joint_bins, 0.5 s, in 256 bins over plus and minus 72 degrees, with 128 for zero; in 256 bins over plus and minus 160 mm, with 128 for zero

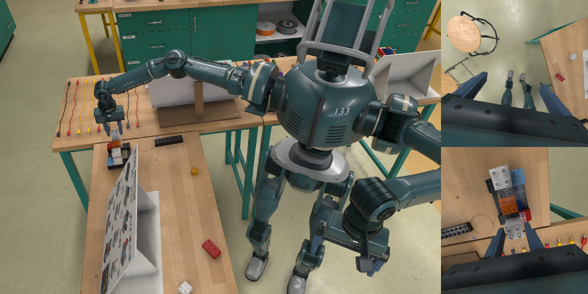R joints 60 96 -91 46 -66 70 -91, 194 -780 109, -1 0 -100, 61 -79 0, 41. L joints 116 27 -101 73 -68 98 -135, 530 160 371, 0 0 -100, 0 -100 0, 110. Torso joints 492. Base. Camera 969 69 1044, -66 -30 -69, -43 90 1

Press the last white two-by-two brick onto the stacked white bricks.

131 145 136 155 117 132 144 94 128 128 128 128 128 128 128 255 128 128 128 128
